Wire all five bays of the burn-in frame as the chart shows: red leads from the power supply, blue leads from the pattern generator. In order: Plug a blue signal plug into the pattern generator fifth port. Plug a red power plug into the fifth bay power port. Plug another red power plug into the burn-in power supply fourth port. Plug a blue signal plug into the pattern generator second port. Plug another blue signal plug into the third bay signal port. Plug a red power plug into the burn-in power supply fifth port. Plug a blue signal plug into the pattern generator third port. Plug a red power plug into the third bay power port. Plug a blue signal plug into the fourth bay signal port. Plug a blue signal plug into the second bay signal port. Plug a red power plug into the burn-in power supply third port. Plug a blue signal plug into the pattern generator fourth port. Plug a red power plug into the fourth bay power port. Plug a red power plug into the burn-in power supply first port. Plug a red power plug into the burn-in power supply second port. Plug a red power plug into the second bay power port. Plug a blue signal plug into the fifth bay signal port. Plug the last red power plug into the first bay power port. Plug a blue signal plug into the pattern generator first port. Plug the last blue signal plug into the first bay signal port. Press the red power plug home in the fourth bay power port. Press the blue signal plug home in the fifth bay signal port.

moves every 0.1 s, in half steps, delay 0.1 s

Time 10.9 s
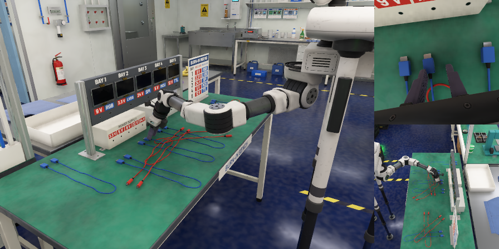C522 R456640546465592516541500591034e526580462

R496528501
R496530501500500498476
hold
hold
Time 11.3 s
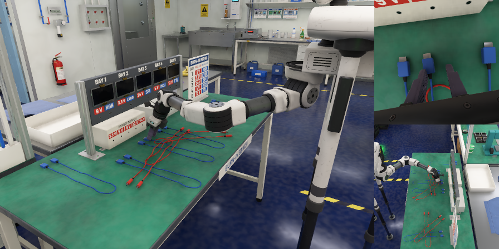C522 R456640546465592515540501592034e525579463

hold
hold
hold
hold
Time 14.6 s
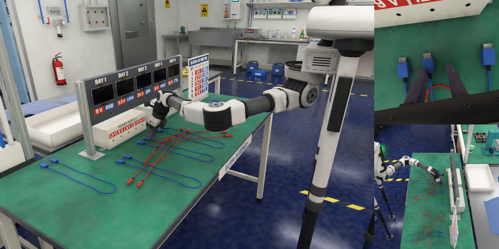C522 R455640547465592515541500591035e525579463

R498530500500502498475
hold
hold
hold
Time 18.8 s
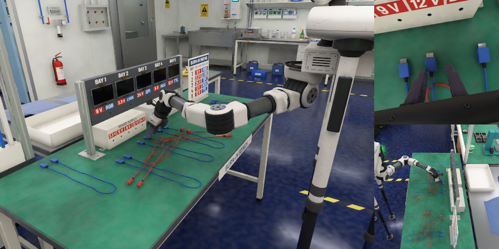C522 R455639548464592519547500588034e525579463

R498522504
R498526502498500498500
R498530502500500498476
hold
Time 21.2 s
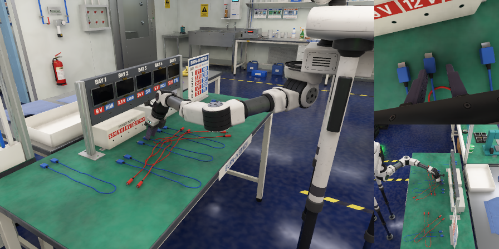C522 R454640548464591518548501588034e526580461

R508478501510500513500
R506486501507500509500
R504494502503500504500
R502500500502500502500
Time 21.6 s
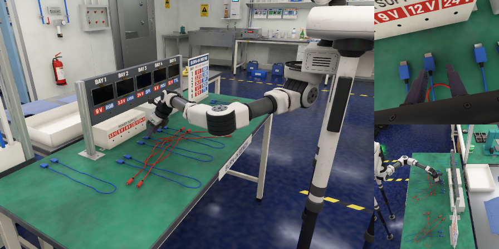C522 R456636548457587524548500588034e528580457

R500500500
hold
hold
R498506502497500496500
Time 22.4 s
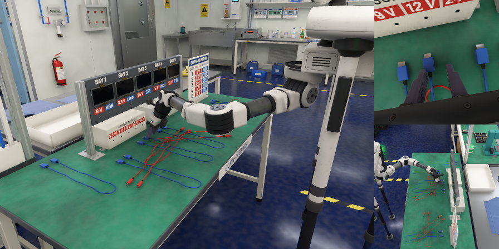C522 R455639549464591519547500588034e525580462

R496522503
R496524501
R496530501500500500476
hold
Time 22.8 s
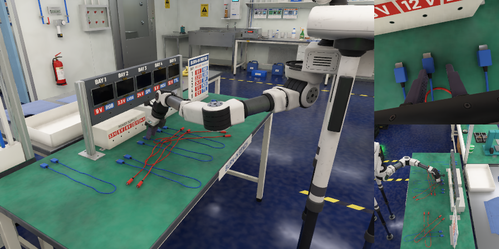C522 R454641549466592517546501589034e524579465

R498532502
hold
hold
R496506501500500500500 B500500500
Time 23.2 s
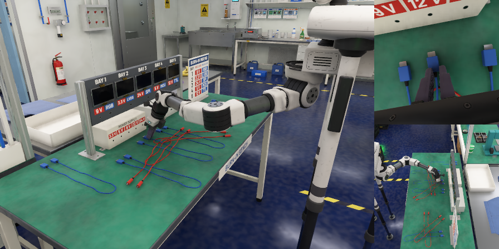C522 R453640547464592516546502589011e524579464

hold
hold
R500506502
hold
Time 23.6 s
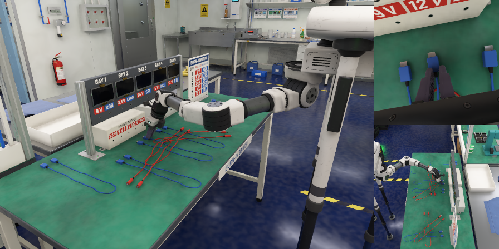C522 R453640547464592516545502589011e525579464

R500506502500500498523
hold
R500506502500500500500
hold
hold
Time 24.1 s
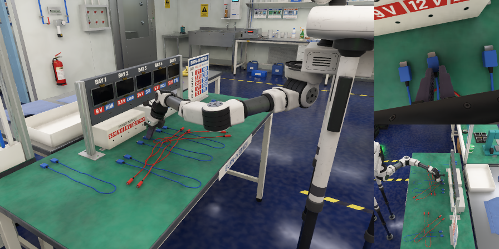C522 R453640547464592516545502589012e524579464

hold
hold
R500506498
hold
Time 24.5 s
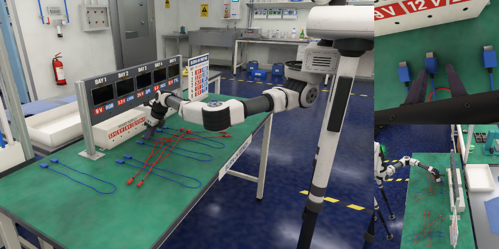C522 R453640548464592516545502589034e524579464

hold
hold
hold
R500492498
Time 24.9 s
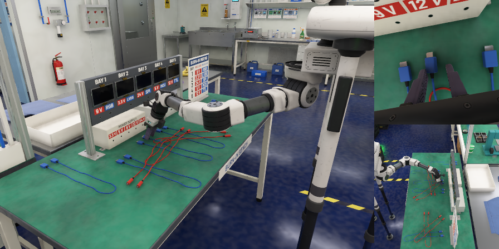C522 R453641547464592516545502589034e524579464

R499480496502502500500
R490472497507508507500
R484478498510514513500
R484486498510514513500
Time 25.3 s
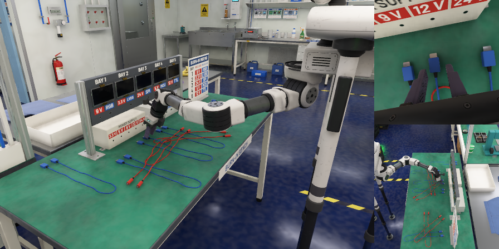C522 R452637547462591520548501587034e526579461

R486492498509510511500
R492496499
hold
hold
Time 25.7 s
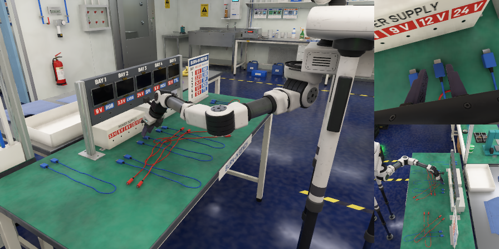C522 R449635547458587527553500585034e527581459

hold
hold
hold
R502500502
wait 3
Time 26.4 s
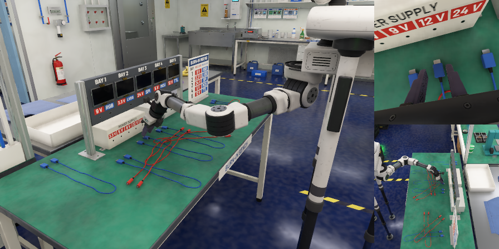C522 R450635547458587526553500585034e527581459

R500504502499500496500
R500506504495500491500e490486517
R500510504492500487500
R500512504490498485500
R500518504494498487500
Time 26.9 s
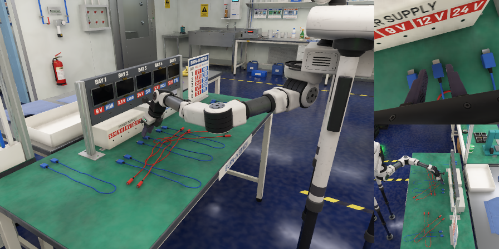C522 R450637548464590523553500585034e525579463

R498520504497500494500
R498522500498500498500
R498518500
R500512502
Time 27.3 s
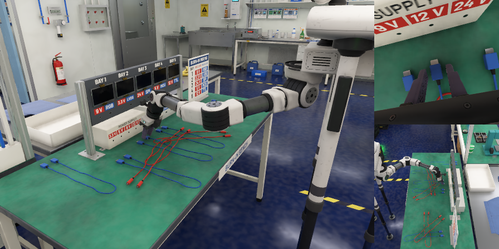C522 R449641548468593520553500585034e524580466

R500506502
hold
R500500500500500500476
hold
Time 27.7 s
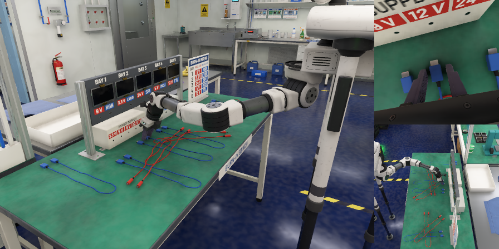C522 R449642548468593520553500585034e524581466

hold
hold
hold
hold
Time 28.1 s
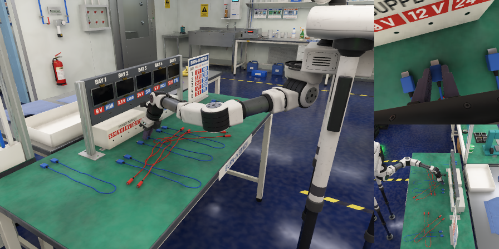C522 R449642548468593520553500585019e524581466

hold
hold
R502484498503500504500
R508466499507500509500
R521444509508500515500e512482467
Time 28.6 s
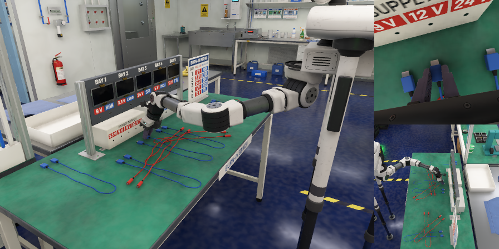C522 R450639548465591522553499585019e525580463

R535436529510500517500e509476473
R549452559e498482500
R560476582503498504500e487488527
R567494595e478496550
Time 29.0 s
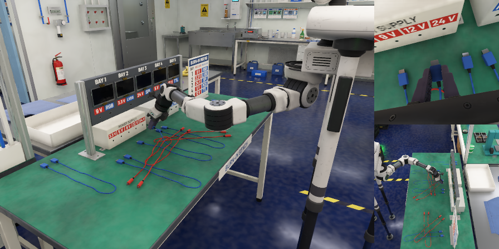C522 R459630558458587526552500585019e525576463

R569498595e477496556
R567496595e478500560
R567496595e477494568
R566496597502500498500e479494574
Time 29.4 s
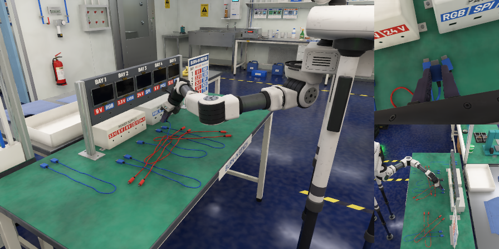C522 R472629577457587526552500585019e520576475

R569498595
R567494595
R569496595e487496585
R567496595
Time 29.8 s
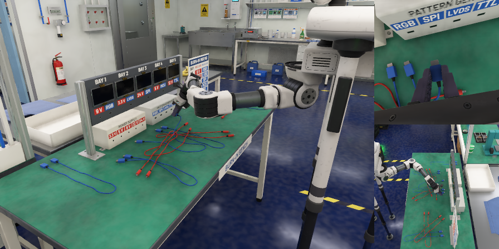C522 R485628596458587526552499586019e517575491

R567496595
R567496595e502498599
R563498595e507498602
R540506596500498500500e512500596
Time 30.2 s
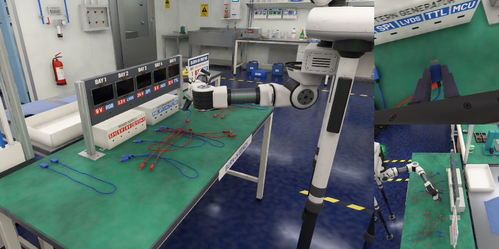C522 R497627612458587526552499586019e517575505

R513516592e517506593
R476522580e518512581
R454524563e517512559
R452522542e513510542
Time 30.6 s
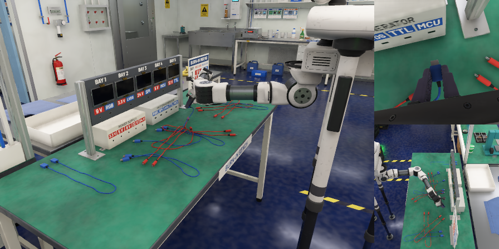C522 R496631631458587525551500586019e521577526

R462518528502500500500
R474514517
R480512512
R489508507
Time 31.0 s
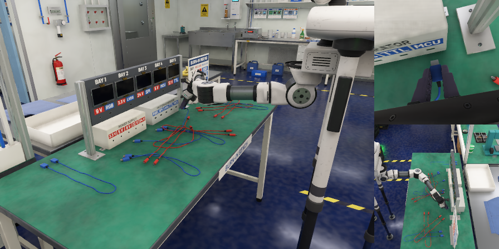C522 R490634635458587526551499586019e522578531

hold
hold
hold
hold
hold
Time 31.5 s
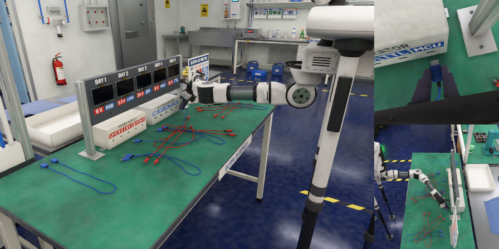C522 R490635636458587526551499586019e522579531

hold
hold
R492496501498500500500
R486496502
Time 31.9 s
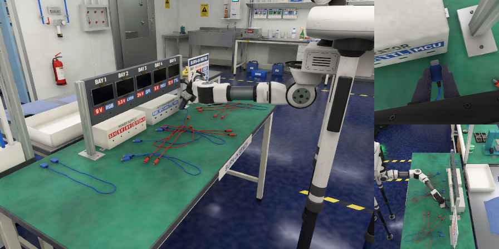C522 R489635636458587526551499586019e522579531

R483496506
R487500506
R487500508
R487500508
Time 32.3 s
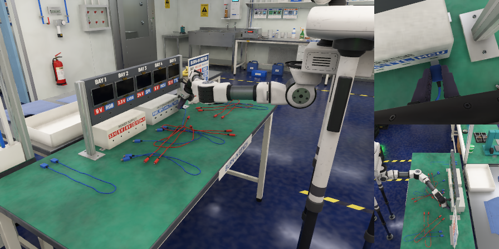C522 R486634637458587525551500586019e523578532

R487500508
R487500508
R483500508
R481500510
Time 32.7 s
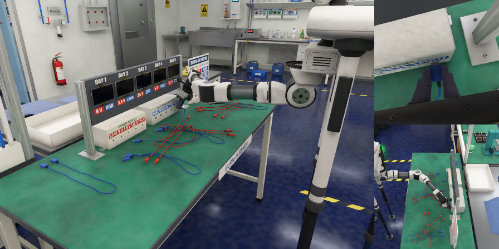C522 R485634638459588524551500586019e524578535

R480500512
R483500510
hold
R485500508
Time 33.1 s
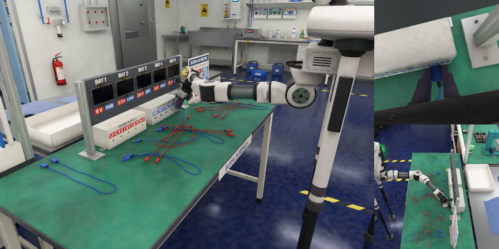C522 R484634638459588524551500586019e524578536

R492500503
R498500500e495494491
R500500498
hold
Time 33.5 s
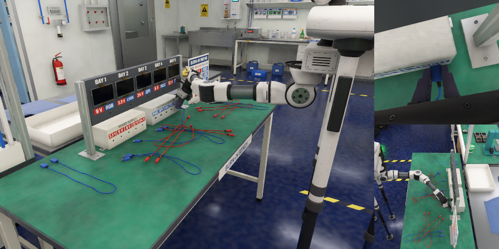C522 R484634638458587525551500586019e524578535

hold
hold
R500500500498498500515
hold
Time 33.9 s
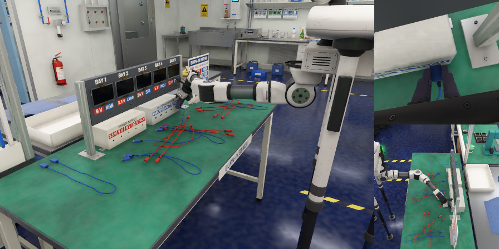C522 R484634638458587525551500586019e524578535

R500500500500500500500
hold
hold
hold
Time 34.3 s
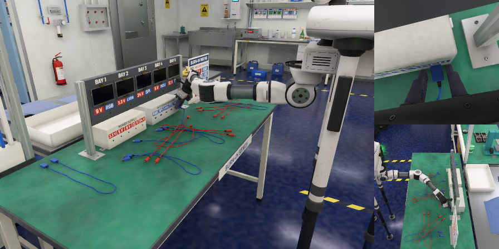C522 R484634638458587525551500586034e524578535

hold
hold
R509488495500500500492
R520474488
R535456476502502500500
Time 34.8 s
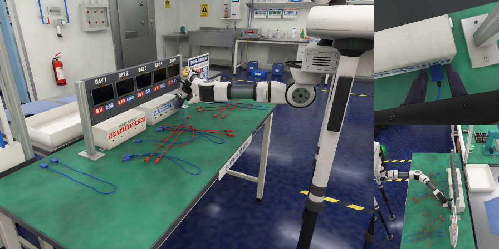C522 R485633638458587525551500586034e523577533

R544452467502508500500
R545462463502520500500e479482443
R539476463500532500500e480488433
R533490462500538500500e483494429
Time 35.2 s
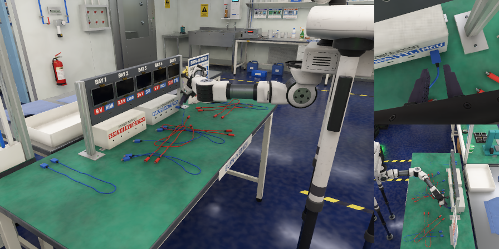C522 R493625632460586530558499581026e519574522

R527494463500540500500e486500432
R518496468500540500500e491506444
R511498475498540500500e494508451
R504500480500540500500e497510461
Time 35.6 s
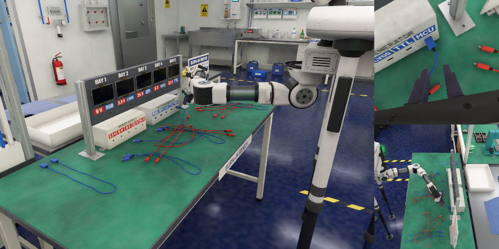C522 R498624625469586540578499563026e517574510

R500500482500538500500e497506461
R498500484500538500500
R496500485500540502500
R494498485500540500500
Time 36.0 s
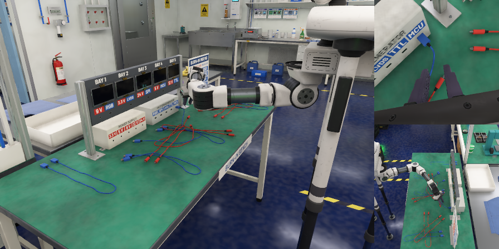C522 R498624621481587546592499539026e517576504

R496502483500538500500
R496504483500538500500
R498506482502540500500e502512480
R501514472500540500500
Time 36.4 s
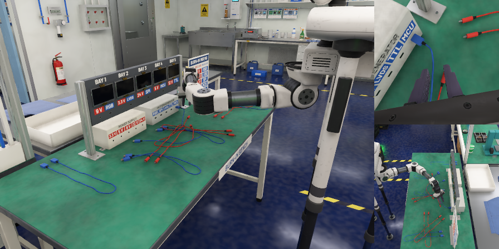C522 R497624618494587550599499513026e517579500

R502522464500538502500
R509536475500538502500
R509538493500536500500
R509534507500528500500
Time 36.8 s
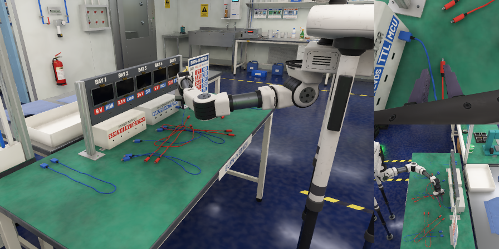C522 R499629613507586550599500486026e518584497

R507524509500518500500
R503512506500510500500
hold
hold
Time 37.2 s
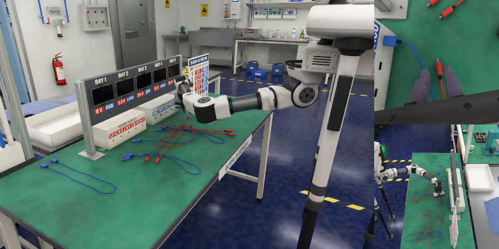C522 R500633614514586549597499474026e518586500

hold
R500500500500500500492
hold
hold
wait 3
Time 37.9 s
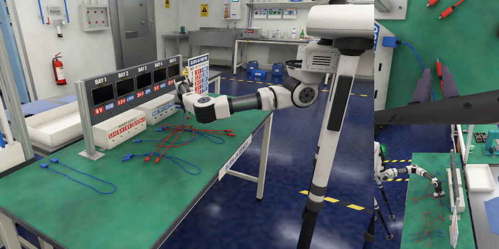C522 R500633614514586549597499474018e518586500

R500502500
R502514502500502502500
R503528504500506502500e499504508
R505534505e501510504
R504532502498504502500
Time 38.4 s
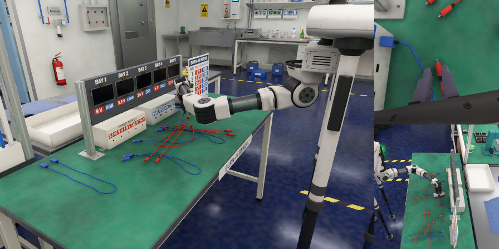C522 R500637615514586548596500472018e518588501

R504526502
R502522502500500500500
R500514502
hold
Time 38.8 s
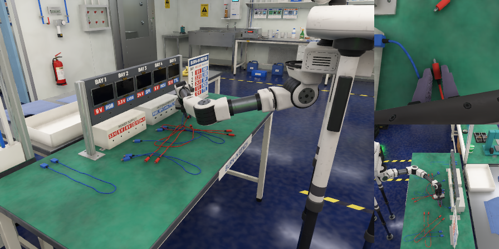C522 R501642615514587548596500471018e519590501

hold
R500500500500500500482
hold
hold
hold
